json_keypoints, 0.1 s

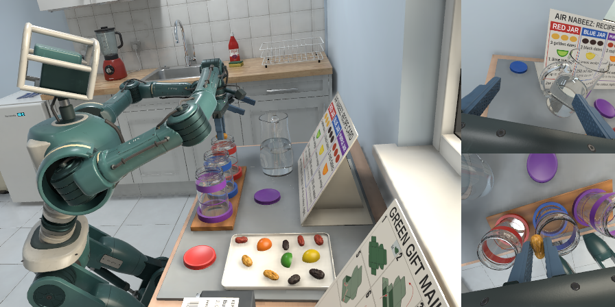R 460 -2 220, 0 0 -100, -43 -90 0, 18. L 619 253 216, 75 -56 -36, -60 -80 0, 110. Base. Camera 265 -1125 637, 17 90 -39, 96 -24 -12
{"right": {"points": [460.1, -1.8, 340.1, 467.9, 15.3, 220.1, 451.6, -19.1, 220.2]}, "left": {"points": [529.9, 320.3, 259.5, 580.3, 201.0, 216.6, 658.3, 304.6, 216.3]}, "base": [0.0, 0.0, 0.000]}

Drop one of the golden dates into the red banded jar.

{"right": {"points": [469.0, 51.0, 343.1, 476.0, 67.0, 223.1, 461.3, 34.6, 223.2]}, "left": {"points": [529.8, 320.5, 259.4, 580.1, 201.1, 216.6, 658.2, 304.7, 216.2]}, "base": [-0.2, 0.0, 0.000]}
